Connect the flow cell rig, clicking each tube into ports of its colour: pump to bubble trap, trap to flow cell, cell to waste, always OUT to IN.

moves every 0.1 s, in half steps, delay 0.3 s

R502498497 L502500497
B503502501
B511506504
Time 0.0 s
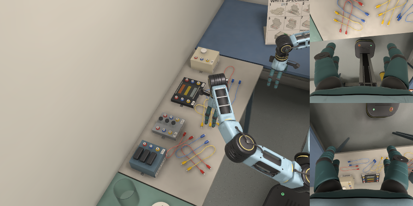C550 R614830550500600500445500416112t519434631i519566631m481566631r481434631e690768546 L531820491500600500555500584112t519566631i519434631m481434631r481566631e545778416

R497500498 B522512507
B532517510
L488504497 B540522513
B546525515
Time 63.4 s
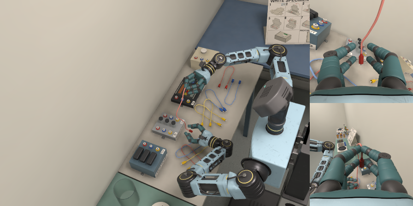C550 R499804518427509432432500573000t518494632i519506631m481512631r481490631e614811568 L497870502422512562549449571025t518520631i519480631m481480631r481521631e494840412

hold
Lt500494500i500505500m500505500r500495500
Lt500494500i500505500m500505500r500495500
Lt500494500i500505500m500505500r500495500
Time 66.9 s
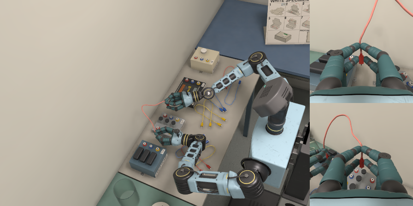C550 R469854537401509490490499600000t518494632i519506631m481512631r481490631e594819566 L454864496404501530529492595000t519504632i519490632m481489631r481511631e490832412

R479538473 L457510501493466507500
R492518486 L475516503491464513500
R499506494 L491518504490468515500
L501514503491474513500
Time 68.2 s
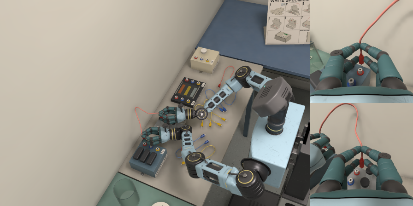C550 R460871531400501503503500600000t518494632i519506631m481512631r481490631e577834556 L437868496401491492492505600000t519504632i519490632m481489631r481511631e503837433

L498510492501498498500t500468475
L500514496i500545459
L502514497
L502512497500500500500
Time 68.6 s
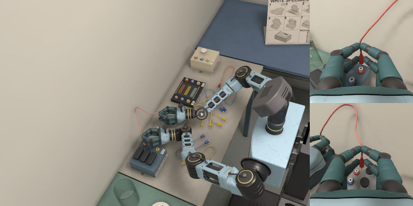C550 R460871531400501503503500600000t518494632i519506631m481512631r481490631e577834556 L437869495401491492492505600000t519503631i519491632m481489631r481510631e504838433

L502508497
L502508497
L502504497502500494500
L503502495500500488500
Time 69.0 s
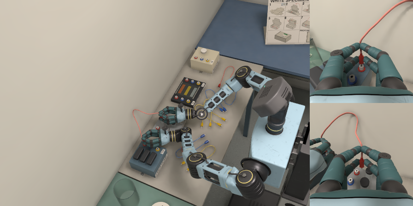C550 R460871531400501503503500600000t518494632i519506631m481512631r481490631e577834556 L436872495401492491491505599000t519503631i519491632m481489631r481510631e505840434

L505500496501500484500
L505502496501500484500
L505506496501500487500
L504508498
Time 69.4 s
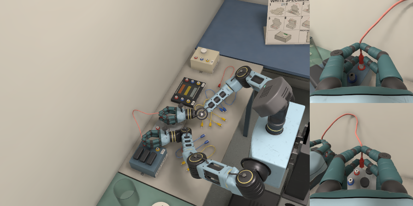C550 R460871531400501503503500600000t518494632i519506631m481512631r481490631e577834556 L436873495401494491491505599000t519503631i519491632m481489631r481511631e505840433

L504514498
L504520498
L504524498
L504528498
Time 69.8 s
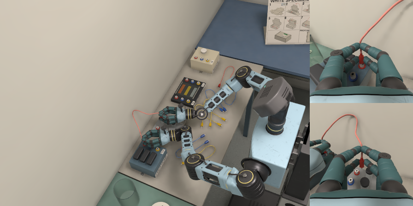C550 R460870531400501503503500600000t518494632i519506631m481512631r481490631e577834556 L437873495400501491491505599000t519503631i519491632m481489631r481511631e503838431

hold
L501528498
hold
hold
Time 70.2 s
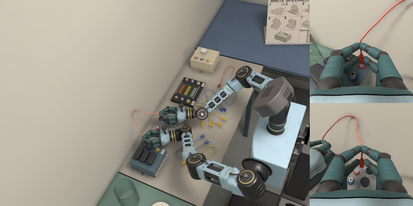C550 R460870531400501503503500600000t518494632i519506631m481512631r481490631e577834556 L437873495400500491491505599000t519503631i519491632m481489631r481511631e504839432

hold
hold
L499502497
L499498497
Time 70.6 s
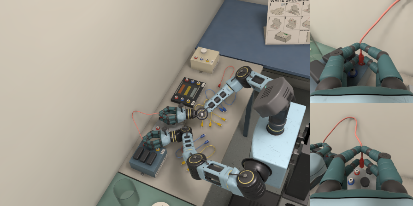C550 R460870531400501503503500600000t518494632i519506631m481512631r481490631e577834556 L437876495400502491491505599000t519503631i519491632m481489631r481510630e505840433

L499496497
L501494498
hold
hold
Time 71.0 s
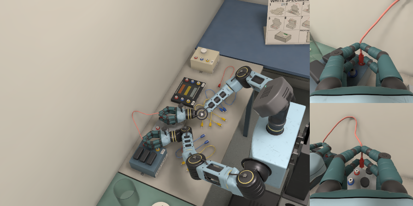C550 R460871531400501503503500600000t518494632i519506631m481512631r481490631e577834556 L437876495400502491491505599000t519503631i519491632m481489631r481510630e504840432

L500496496
hold
hold
Lt500469476
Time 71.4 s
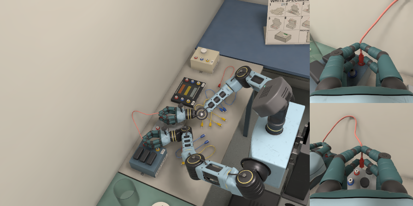C550 R460871531400501503503500600000t518494632i519506631m481512631r481490631e577834556 L437875495400503491492505599000t519503631i519491632m481489631r481510630e503839432

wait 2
L501496498
hold
L501494498
hold
Li500544460
L500498496t499471478
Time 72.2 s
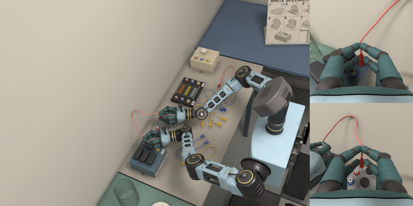C550 R460871531400501503503500600000t518494632i519506631m481512631r481490631e577834556 L437875495400502491491505599000t519503631i519491632m481489631r481510630e503839432

hold
hold
hold
hold
L501490498
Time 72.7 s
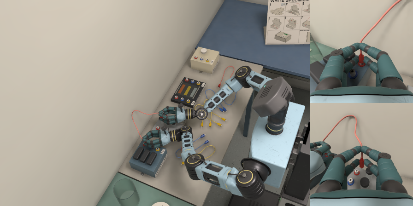C550 R460871531400501503503500600000t518494632i519506631m481512631r481490631e577834556 L437875495400502491491505599000t519501630i519491632m481489631r481510630e503839431

L501482498t499471478
L499472497500500504500
L498470496499500509500
L497470498499500516500
L497474498500500519500
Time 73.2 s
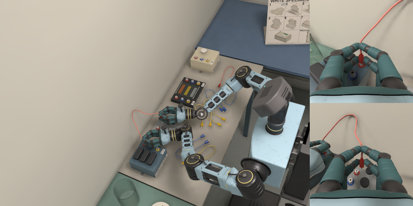C550 R460871531400501503503500600000t518494632i519506631m481512631r481490631e577834556 L437873495400502491491505599000t519501630i519491632m481489631r481510630e502838431

L498482499499500516500
hold
hold
hold
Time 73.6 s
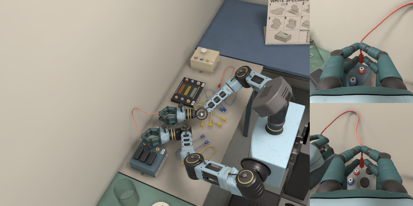C550 R460871531400501503503500600000t518494632i519506631m481512631r481490631e577834556 L436868495401494491491505599000t519501630i519491632m481489631r481510630e502837431

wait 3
L502508497
L502516497
L503522495
L503522495
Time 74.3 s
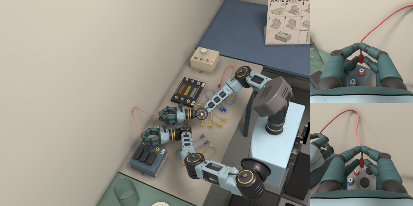C550 R460871531400501503503500600000t518494632i519506631m481512631r481490631e577834556 L436867495401491491491505599000t519501630i519491632m481489631r481510630e503838432

L502518497
L502516497501500498500
L501512498
L499508497499500497500
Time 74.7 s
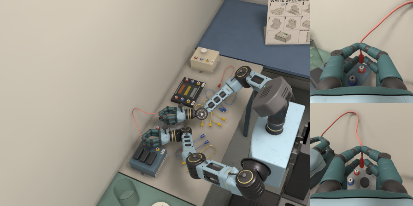C550 R460871531400501503503500600000t518494632i519506631m481512631r481490631e577834556 L437871495401491491491505599000t519501630i519491632m481489631r481510630e504839433

L496504495500500488500
L493502493501500479500
L493502493503500481500
L496506495
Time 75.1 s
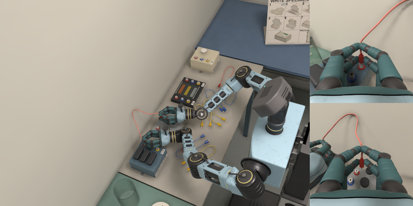C550 R460871531400501503503500600000t518494632i519506631m481512631r481490631e577834556 L437873495401492491491505599000t519501630i519491632m481489631r481510630e506841434

L499512494
L500518496
L500522496
L500524496
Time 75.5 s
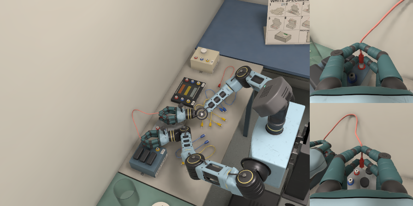C550 R460871531400501503503500600000t518494632i519506631m481512631r481490631e577834556 L435874495400501491491505600000t519501630i519491632m481489631r481510631e503839432

hold
hold
hold
L499522497t499468474i500547452m500545457r500455457
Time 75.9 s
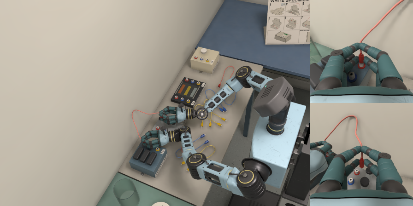C550 R460870531400501503503500600000t518494632i519506631m481512631r481490631e577834556 L435875495400501491491505600000t519501630i519491632m481489631r481510631e505840433

L499524497t499466471i500549447m500547452r500453452
Lt499466470i500549446m500548451r500453451
L500520496
L500520496i500549445r500453451
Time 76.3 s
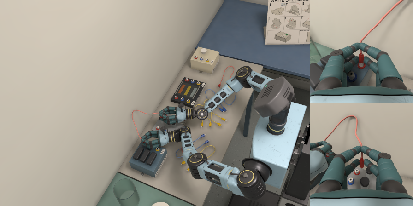C550 R460870531400501503503500600000t518494632i519506631m481512631r481490631e576834556 L435875495400500491491505600000t519501629i519491632m481489631r481510630e505840433

Lm500548450
hold
hold
L500508496499500497500
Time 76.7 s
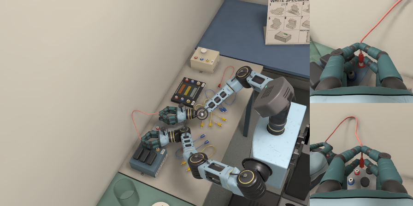C550 R460870531400501503503500600000t518494632i519506631m481512631r481490631e576834556 L435876495400501491491505600000t519501629i519491632m481489631r481510630e506840434

L500498496
L500494496
L502490497
L502490497
hold
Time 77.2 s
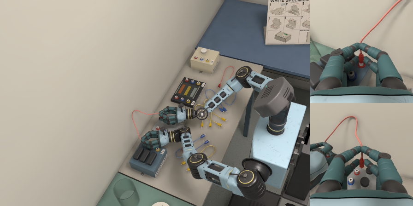C550 R460871531400501503503500600000t518494632i519506631m481512631r481490631e576834556 L435876495400502491491505599000t519501629i519491632m481490631r481510630e505840433

R504496498500500500500
hold
hold
hold
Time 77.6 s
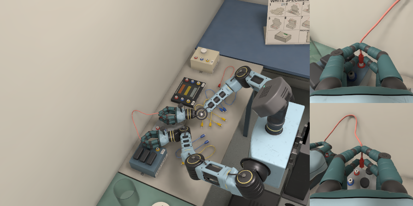C550 R459871531400501503503500600000t518494632i519506631m481512631r481490631e577834556 L435875495400503491491505599000t519501629i519491632m481490631r481510630e504839432

L503496495500500500500
hold
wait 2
Lt499468472i500548449m500546454r500454454
Lt499481485i500536471m500535474r500465474
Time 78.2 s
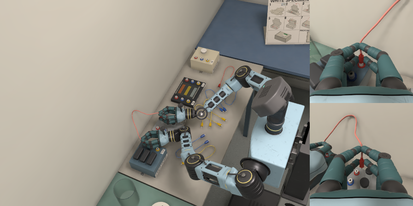C550 R460871531400501503503500600000t518494632i519506631m481512631r481490631e577834557 L435875495400503491491505599000t519501629i519491632m481490631r481510630e503839432

Lt499503498i500509493m500510495r500491495
Lt499515502i500492500m500494501r500506501
Lt499516502i500490500m500493500r500506500
Lt500515502m500493500r500505500
Lt500505501i500495500m500496500r500503500
Lt500499500i500499500m500499500r500501500
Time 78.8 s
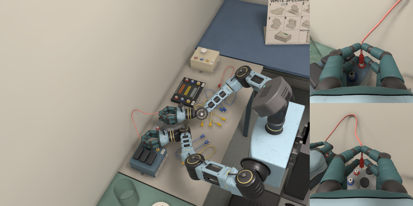C550 R460870531400501503503500600000t518494632i519506631m481512631r481490631e577834557 L435875495400503491491505599004t519510630i519490630m481487631r481514631e503839432

R498500499503502499500 L510496499m500501500
R491500504508506495500 L531486500t500498500r500499500
R484502506513510494500 L547476501506502499500
R481502507514514492500 L545470496514510492500
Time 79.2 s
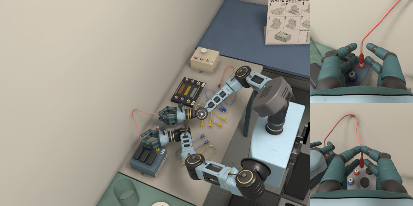C550 R460871531400501503503500600000t518494632i519506631m481512631r481490631e577834556 L435875494400503491491505599019t519518631i519483631m481482631r481518631e503839432

R483504501510518492500 L536466488525520487500t500504500i500496500m500496500r500504500
R483502496500524496500 L522460481531532484500
R486502489491530499500 L515456476530544486500
R488502485476540504500 L511454476517556496500
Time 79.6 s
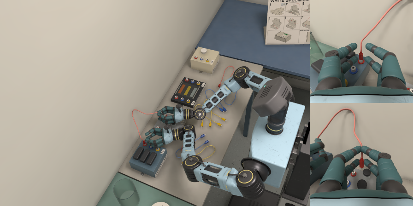C550 R457871533401504509509493599000t518494632i519506631m481512631r481490631e574833555 L442872495400506495495501600018t519517631i519483631m481483631r481517631e501838429

R491502485469546508500 L510456478501564510500
R494504484465548511500 L510462480483564523500
R495504485465550513500 L512466481471562531500
R496504483471554515500 L517472480466560535500
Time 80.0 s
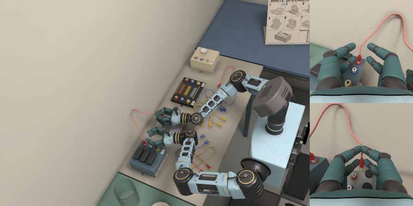C550 R454872532404506527527501596000t518494632i519506631m481512631r481490631e569836551 L445865493403511522521487597025t519521631i519479631m481479631r481521631e490833412

R496504481483556515500 L521476475472554529500
R494508475504556509500 L528482468490540512500
R494510472522552500500 L528486463503526495500
R493512474534540484500 L524492470510514488500
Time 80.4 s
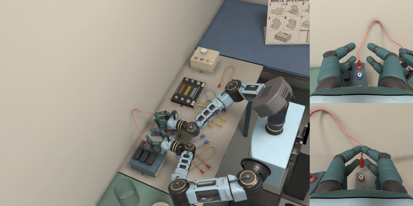C550 R453873530415506553553521582000t518494632i519506631m481512631r481490631e562842541 L447859490416501554554508584026t519521631i519479631m481479631r481521631e485824395

R496512481536528478500 L516494482
R499514490525516480500
R501512498 L506498499501502498500
hold
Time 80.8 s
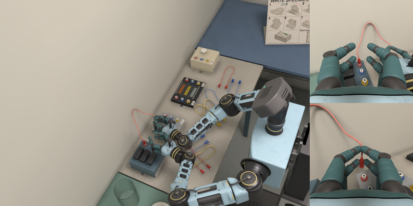C550 R452875526433500574574510567000t518494632i519506631m481512631r481490631e552846521 L451857485425502566566507575026t519521631i519479631m481479631r481521631e486820383

hold
R503500499
hold
hold
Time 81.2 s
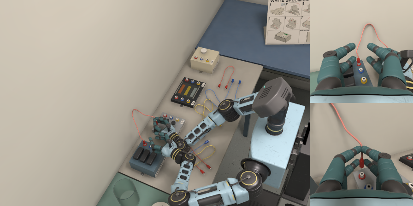C550 R452877526437498577578500563000t518494632i519506631m481512631r481490631e550846513 L452857485426502567567505574026t519521631i519479631m481479631r481521631e486820381

hold
hold
L503498502
R505498503 L504500505
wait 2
R503498502
L503498499
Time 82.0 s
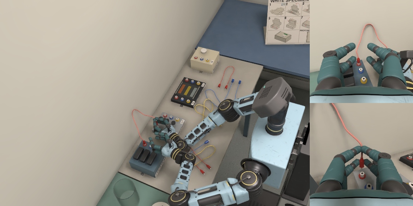C550 R452877526437498577577500563000t518494632i519506631m481512631r481490631e550846513 L452857485426502567567505574026t519521631i519479631m481479631r481521631e486820381

hold
Rt500518491i500477487m500476488r500523488
R503504502t500527483i500465474m500463476r500536476
R503512502502502501500t500534474i500457460m500455462r500544462
R503518499i500456460m500455462
R503520499
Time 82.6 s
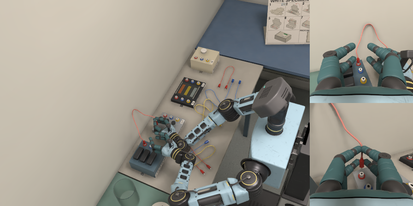C550 R452877526437498577577500563000t518495632i519506631m481512631r481490631e550846513 L452857485426502567567505574026t519521631i519479631m481479631r481521631e486820381

R503518499i500457460r500544462
R504514500
R504510500
R504508500
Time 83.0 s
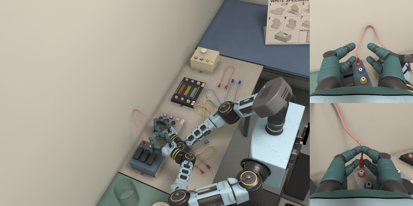C550 R452880526437497578578500563000t518496631i519505631m481511631r481490631e550847510 L452857485426502567567505574026t519521631i519479631m481479631r481521631e486820381

R504506498497500498500
R505506496493500496500
R505506496492500495500
R504508498
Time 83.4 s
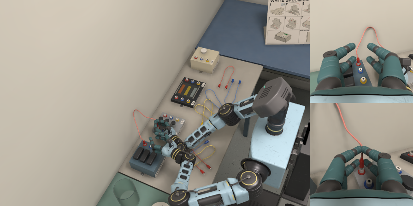C550 R452882526437497578578500563000t518496631i519505631m481511631r481490631e550848508 L452857485426502567567505574026t519521631i519479631m481479631r481521631e486820381

R504514498
R504520498
R504524498
R503528499
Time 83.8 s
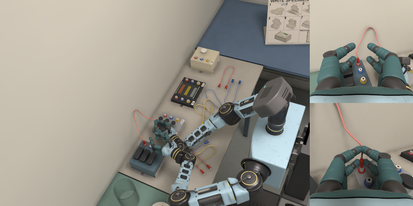C550 R452882526437501578578500563000t518496631i519505631m481511631r481490631e550848509 L452857485426502567567505574026t519521631i519479631m481479631r481521631e486820381

hold
R503520499
hold
hold
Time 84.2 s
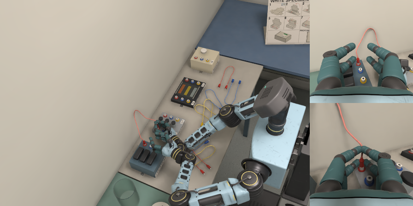C550 R452884526438500578578500562000t518496631i519505631m481511631r481490631e550848506 L452857485426502567567505574026t519521631i519479631m481479631r481521631e486820381

hold
R503510499
R502500501
R502494501
R503492502
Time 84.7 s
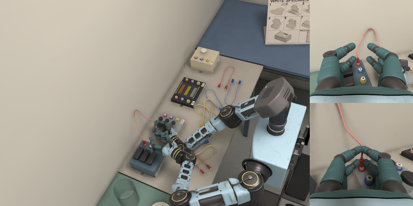C550 R452884526437500578578500563000t518496631i519505631m481511631r481490631e550848504 L452857485426502567567505574026t519521631i519479631m481479631r481521631e486820382

R504492500
hold
hold
hold
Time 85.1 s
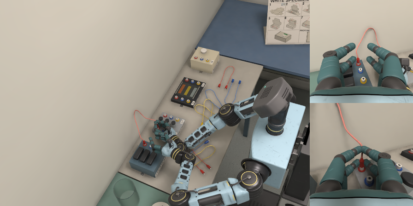C550 R452884526437502578578500563000t518496631i519505631m481511631r481490631e550848508 L452857485426502567567505574026t519521631i519479631m481479631r481521631e486820381

hold
R504496500
hold
hold
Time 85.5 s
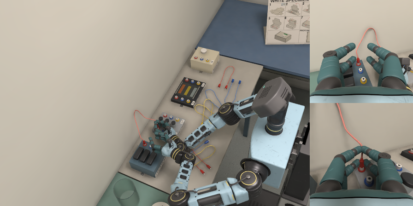C550 R452884526437502578578500563000t518496631i519505631m481511631r481490631e550848509 L452857485426502567567505574026t519521631i519479631m481479631r481521631e486820381

hold
Rt500531477i500459463m500457464r500542464
Rt500518487i500472480m500469480r500530480
Rt500498497i500497496m500492495r500507495
Rt500488500i500511500m500505500r500494500
Rt501488501i500514501m500506500r500493500
Rt500492501i500514502r500494500
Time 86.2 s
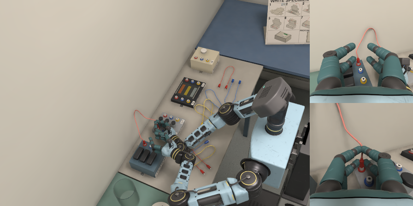C550 R452884526437502578578500563000t518495631i519505631m481511631r481490631e550848509 L452857485426502567567505574026t519521631i519479631m481479631r481521631e486820381

R504500500t500497500i500508501r500497500
Ri500501500m500501500
R509496494 L504498498
R521488478i500498500m500499500 L511498490500502500500
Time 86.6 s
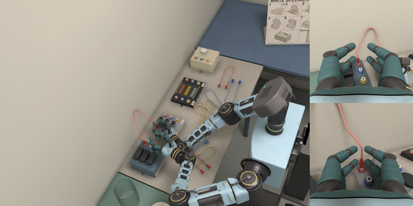C550 R452883526437502578578500563017t519483631i519516631m481517631r481484631e550848509 L452857485426502567567505574026t519521631i519479631m481479631r481521631e486820381

R539480458 L518498483500504500500
R558476439497496501500 L523500475501508498500
R567478436493492500500 L525500471501510498500
R563482445487480499500 L524500473501510498500
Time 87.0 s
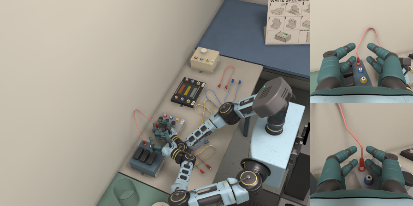C550 R452883525437502578578500563019t518483631i519518631m481517631r481483631e551848510 L452857485426502567567505574026t519521631i519479631m481479631r481521631e486820380

R555486459479470496500 L521500478502510501500
R552486467471460493500 L519500481502510501500
R552486467464454489500t500496500i500504500m500504500r500496500e550482603 L517500480500510500500
R557484463458450485500e544454609 L521500478501512498500
